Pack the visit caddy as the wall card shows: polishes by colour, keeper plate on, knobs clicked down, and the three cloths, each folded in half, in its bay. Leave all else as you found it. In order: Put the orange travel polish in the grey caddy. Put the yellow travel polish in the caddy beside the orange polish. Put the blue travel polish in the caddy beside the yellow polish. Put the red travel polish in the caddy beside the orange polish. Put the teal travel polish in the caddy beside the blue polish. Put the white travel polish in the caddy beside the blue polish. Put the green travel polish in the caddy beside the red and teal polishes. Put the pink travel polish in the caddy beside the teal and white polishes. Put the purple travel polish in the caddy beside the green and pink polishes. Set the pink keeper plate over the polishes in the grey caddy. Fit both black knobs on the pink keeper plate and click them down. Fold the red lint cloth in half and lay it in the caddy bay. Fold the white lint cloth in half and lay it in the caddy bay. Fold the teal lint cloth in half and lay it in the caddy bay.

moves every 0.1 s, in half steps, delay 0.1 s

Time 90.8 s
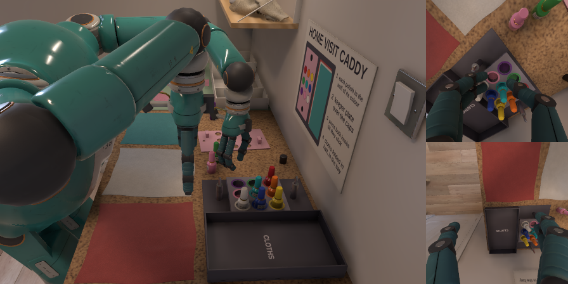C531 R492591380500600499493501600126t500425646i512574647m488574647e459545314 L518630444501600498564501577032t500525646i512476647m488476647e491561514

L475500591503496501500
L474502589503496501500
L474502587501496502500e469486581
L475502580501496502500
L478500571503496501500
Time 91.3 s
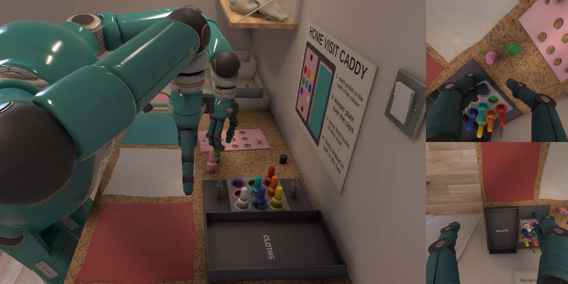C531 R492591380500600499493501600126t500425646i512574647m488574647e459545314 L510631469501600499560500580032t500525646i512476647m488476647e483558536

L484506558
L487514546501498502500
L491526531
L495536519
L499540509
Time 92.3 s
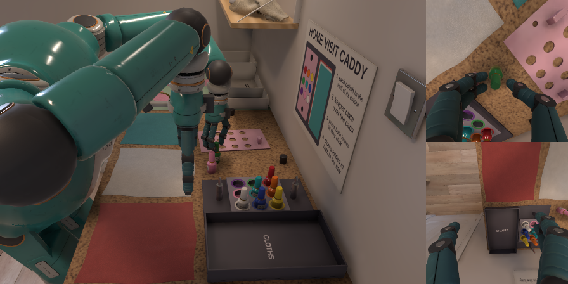C531 R492591380500600499493501600126t500425646i512574647m488574647e459545314 L508642479500600500559500580032t500525646i512476647m488476647e478564545

hold
L501500502t500495500i500505500m500505500
hold
Lt500495500i500505500m500505500
Lt500495500i500505500m500505500
Lt500495500i500505500m500505500
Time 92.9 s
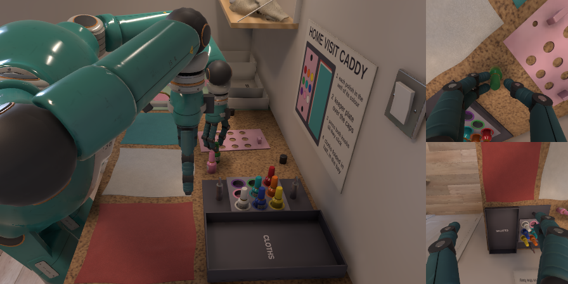C531 R492591380500600499493501600126t500425646i512574647m488574647e459545314 L508642479500600500559500580021t500519646i512482647m488481647e478564545

Lt500495500i500505500m500505500
Lt500495500i500505500m500505500
Lt500495500i500505500m500505500
Lt500497500i500505500m500505500
Lt500498499i500502499m500502499
Lt500494497i500504498m500504498
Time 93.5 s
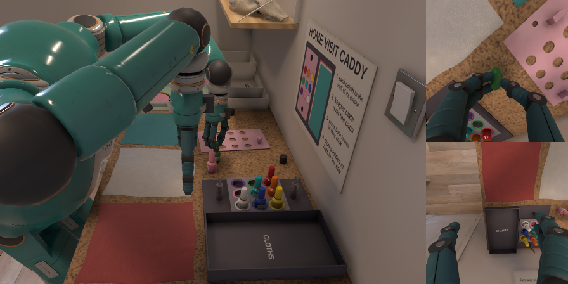C531 R492591380500600499493501600126t500425646i512574647m488574647e459545314 L508642479500600500559500580010t500514646i512488647m488487647e478564545

Lt500489495i500507497m500507497
Lt500488495i500508497m500508497
Lm500509497
Li500508497
L500496500t500490496
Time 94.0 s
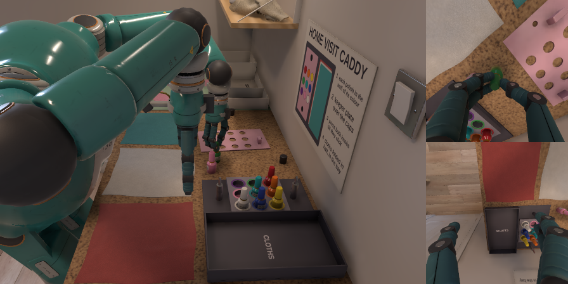C531 R492591380500600499493501600126t500425646i512574647m488574647e459545314 L508642479500600500559500580008t500512645i512488647m488487647e478564545

L500488500
L502472499
L502460499
L500448500
L499438498
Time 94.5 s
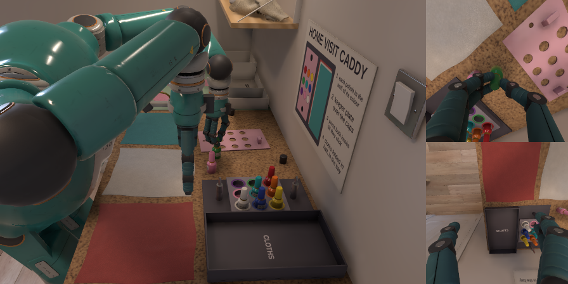C531 R492591380500600499493501600126t500425646i512574647m488574647e459545314 L508634479500600500559500580008t500512645i512488647m488487647e478560546

L501434497e496460500
L502440495
L510452488
L517464478
L528478466500502500500
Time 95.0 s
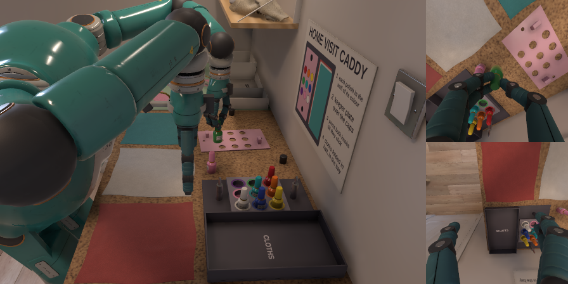C531 R492591380500600499493501600126t500425646i512574647m488574647e459545314 L510620477500600500559500580008t500512645i512488647m488487647e478552543

L534490455500504500500
L543496445502504499500
L550498436502506499500
L555500432500506500500
L555500432500506500500
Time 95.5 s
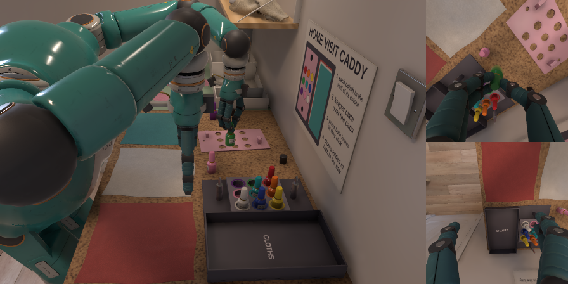C531 R492591380500600499493501600126t500425646i512574647m488574647e459545314 L521618463500600501563500578008t500512645i512488647m488487647e487554526

L550500436
L546502442499504498500
L539506451499504498500
L532510462
L523522472499502498500
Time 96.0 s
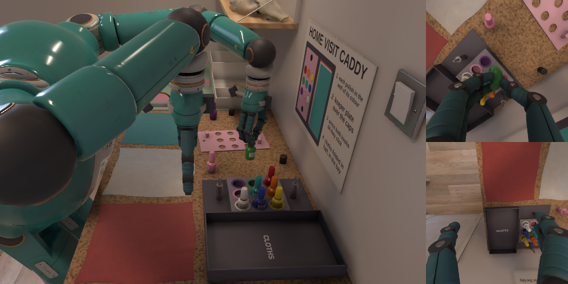C531 R492591380500600499493501600126t500425646i512574647m488574647e459545314 L533619447500600500566500575008t500512645i512488647m488487647e491557507

L514536482
L505546492
L503550497
L501546502
L500536500
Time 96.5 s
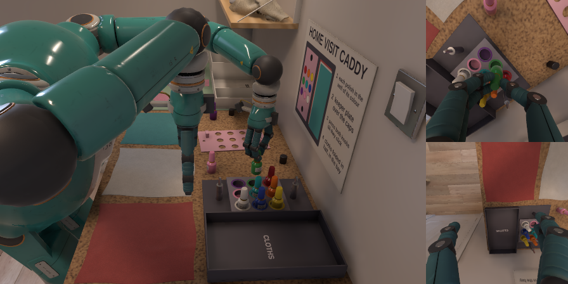C531 R492591380500600499493501600126t500425646i512574647m488574647e459545314 L536630444500600500566500575008t500512645i512488647m488487647e492563504

L500526500
L500516500
hold
hold
hold
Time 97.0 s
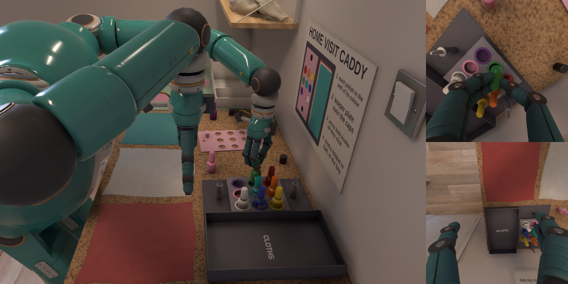C531 R492591380500600499493501600126t500425646i512574647m488574647e459545314 L536634444500600500566500575008t500512645i512488647m488487647e492565504

L500500500
L497502499496500500500
L496504500495500498500
L496506501496500500500
L498506501
L500506500
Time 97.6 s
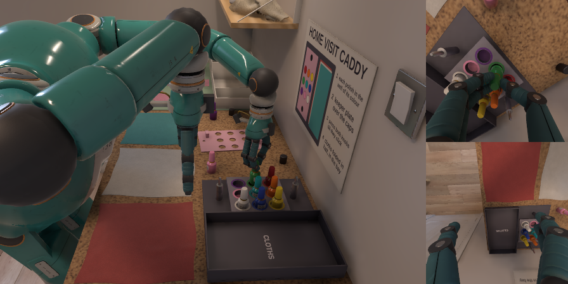C531 R492591380500600499493501600126t500425646i512574647m488574647e459545314 L535636444501600497566502575008t500512645i512488647m488487647e492566506

L500508500
L500508500
L500508500
L500508500
L501510502
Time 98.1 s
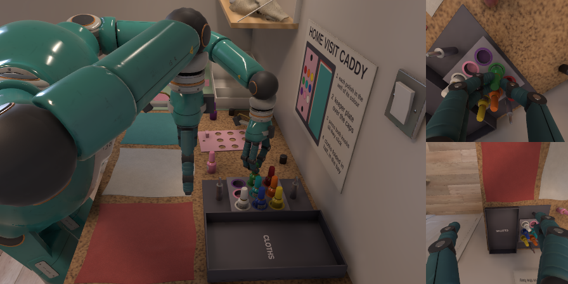C531 R492591380500600499493501600126t500425646i512574647m488574647e459545314 L535638444501600497566502575008t500512645i512488647m488487647e492567506

L501508502t500491497m500510496
L500508500
L500508500
L500508500
L502508499
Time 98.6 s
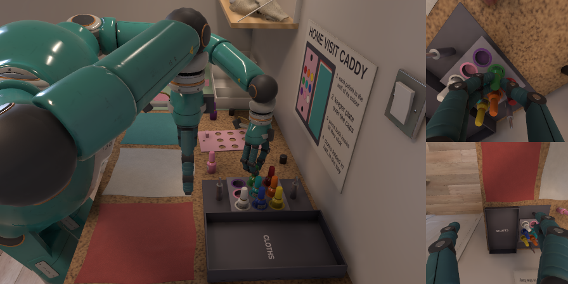C531 R492591380500600499493501600126t500425646i512574647m488574647e459545314 L535640444501600497566502575008t500512646i512488647m488488647e492568506

L500506500
L500504500
hold
hold
L500500500
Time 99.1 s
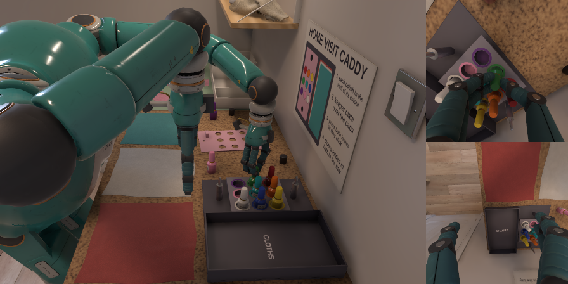C531 R492591380500600499493501600126t500425646i512574647m488574647e459545314 L535641444501600497566502575008t500512646i512488646m488488647e492569505

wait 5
Lt500493497i500505498m500506498
Lt500498500i500501500m500501500
Lt500501500i500499500m500499500
Lt500503500i500498500m500498500
Lt500504500i500497500m500497500
Lt500506500i500495500m500495500
Lt500504500i500495500
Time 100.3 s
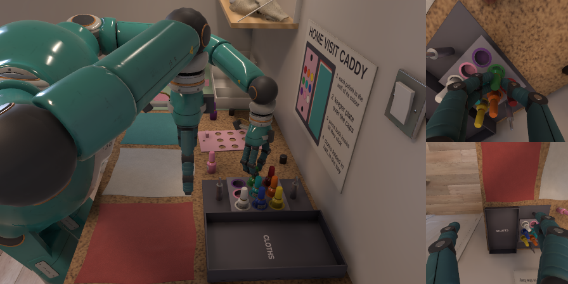C531 R492591380500600499493501600126t500425646i512574647m488574647e459545314 L535641444501600497566502575016t500517646i512485647m488484647e492569505

Li500497500m500498500
hold
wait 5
L500494500t500505500i500495500m500495500
L500486500t500506500i500494500m500494500
L500472500
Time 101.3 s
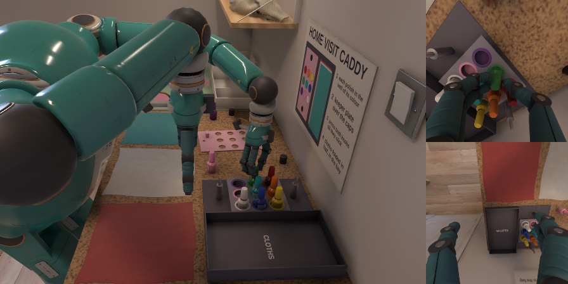C531 R492591380500600499493501600126t500425646i512574647m488574647e459545314 L535639444501600497566502575027t500523646i512479647m488479647e492568506

L498464501
L493460505
L485466510
L474476516
L464488524502500499500
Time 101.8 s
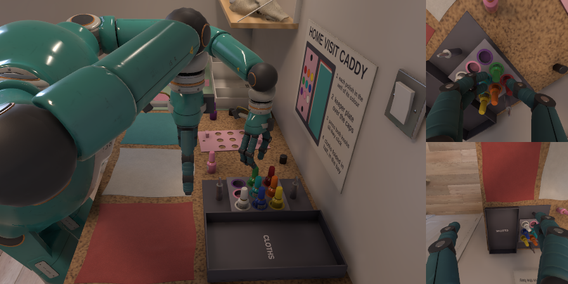C531 R492591380500600499493501600126t500425646i512574647m488574647e459545314 L532631446501600497566502575032t500525646i512476647m488476647e492563510

L453496533
L442500539503500501500
L434502545
L431504548
L434504545503500501500
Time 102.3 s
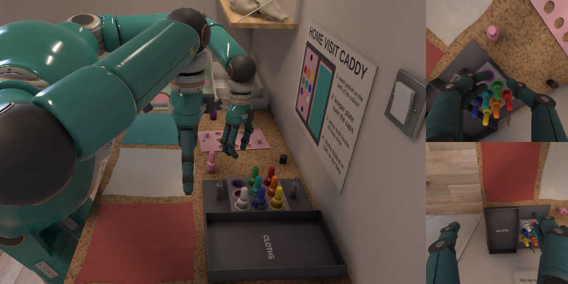C531 R492591380500600499493501600126t500425646i512574647m488574647e459545314 L518630455501600498566500575032t500525646i512476647m488476647e488560526

L444504539
L456508530
L466516524
L476528516501502502500
L486538509
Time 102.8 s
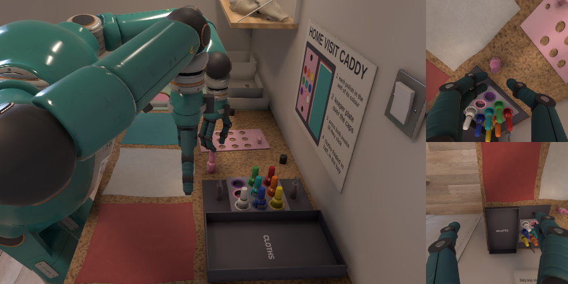C531 R492591380500600499493501600126t500425646i512574647m488574647e459545314 L506633464501600499566500575032t500525646i512476647m488476647e484561535

L495540504501500502500
L500536500
L500526500
L500516500
L500506500
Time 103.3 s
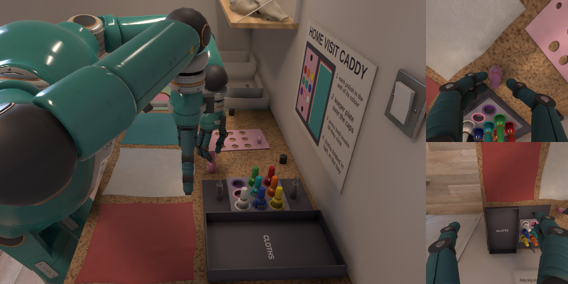C531 R492591380500600499493501600126t500425646i512574647m488574647e459545314 L504642465500600500567500575032t500525646i512476647m488476647e484566535

hold
hold
Lt500495500i500505500m500505500
L503498501t500494500m500506500
Lt500494500i500506500m500506500
Lt500494500i500506500m500506500
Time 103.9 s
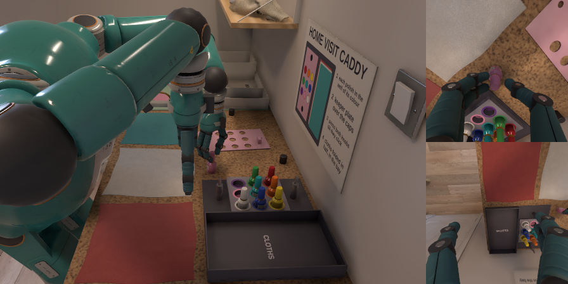C531 R492591380500600499493501600126t500425646i512574647m488574647e459545314 L505642465500600500567500575022t500520646i512481647m488481647e484566535

Lt500494500i500506500m500506500
Lt500494500i500506500m500506500
Lt500494500i500506500m500506500
Lt500494500i500506500m500507500
Lt500497499i500502499m500503499
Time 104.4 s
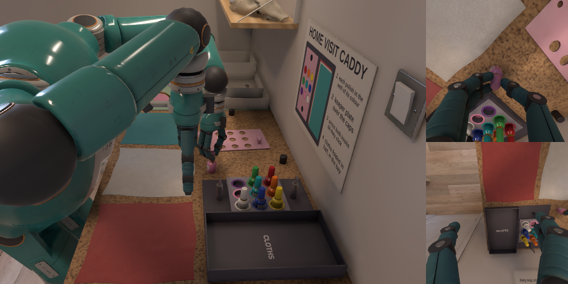C531 R492591380500600499493501600126t500425646i512574647m488574647e459545314 L505642465500600500567500575009t500514647i512487648m488487648e484566535

Lt500493496i500505497m500506497
Lt500489494i500507496m500508495
Lt500488494i500509496m500509495
Li500508497m500509496
hold
hold
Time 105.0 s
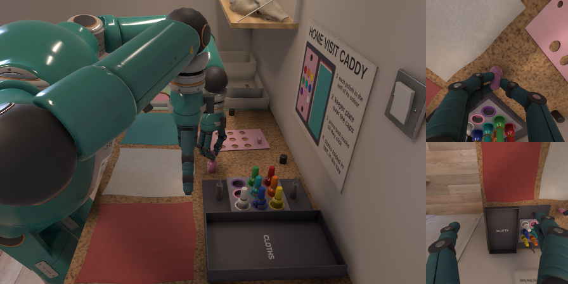C531 R492591380500600499493501600126t500425646i512574647m488574647e459545314 L505642465500600500567500575008t500512645i512488646m488487646e484566535

L500494500
L497484499
L500470500
L500458500e498468501
L500444500
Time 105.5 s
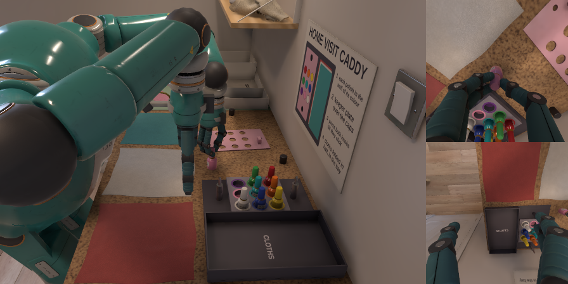C531 R492591380500600499493501600126t500425646i512574647m488574647e459545314 L505636465500600500567500575008t500512645i512488646m488487646e484562535

L499432498
L500434496
L503442492
L511454483
L519468471
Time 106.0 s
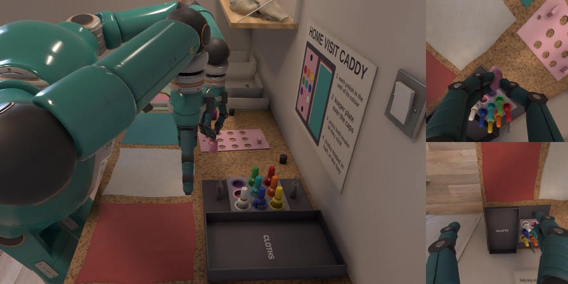C531 R492591380500600499493501600126t500425646i512574647m488574647e459545314 L506620463500600500567500575008t500512645i512488646m488487646e483553534

L526482456
L533492442
L540498431
L546500424
L544500425
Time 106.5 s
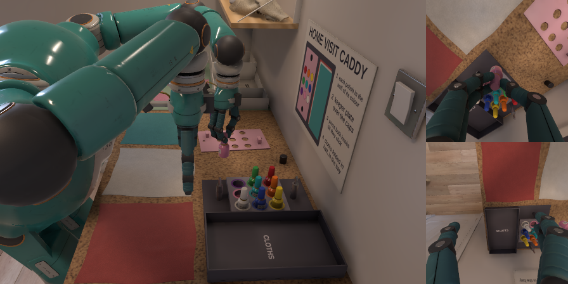C531 R492591380500600499493501600126t500425646i512574647m488574647e459545314 L515618447500600500567500575008t500512645i512488646m488487646e490554517

L540500431
L533504442
L529510452
L521522466
L515534477
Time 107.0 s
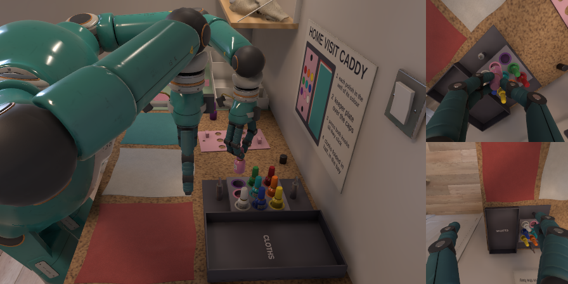C531 R492591380500600499493501600126t500425646i512574647m488574647e459545314 L524621432500600500567500575008t500512645i512488646m488487646e492557500

L508548488
L502554495
L500548500
L500538500
L500528500
